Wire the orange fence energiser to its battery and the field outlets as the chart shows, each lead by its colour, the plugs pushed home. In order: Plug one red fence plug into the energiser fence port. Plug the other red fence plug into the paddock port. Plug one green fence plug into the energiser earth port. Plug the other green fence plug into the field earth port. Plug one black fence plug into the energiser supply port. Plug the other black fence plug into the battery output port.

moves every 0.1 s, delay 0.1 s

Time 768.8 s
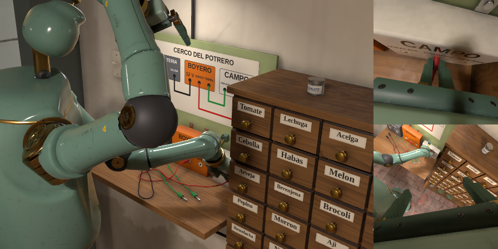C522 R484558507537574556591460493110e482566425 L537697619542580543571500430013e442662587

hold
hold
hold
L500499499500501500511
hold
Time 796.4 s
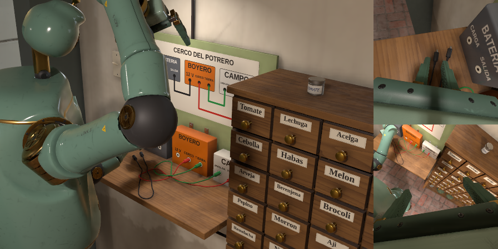C522 R484558507537574556591460493110e482566425 L446693674475579557592500540024e417676589

L496517511
L496519509
L497519506
L498517504e491502506
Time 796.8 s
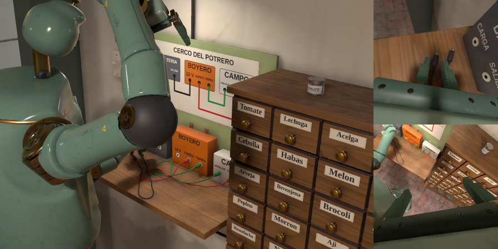C522 R484558507537574556591460493110e482566425 L444701679475579556591500541024e415676592

L499513503e493502505
L500509501e496501503
L500504500500499500500
hold
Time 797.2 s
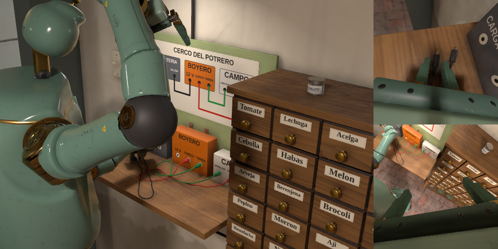C522 R484558507537574556591460493110e482566425 L444706680475579556591500541024e412677593

hold
L499499502
L498499503
L499499502
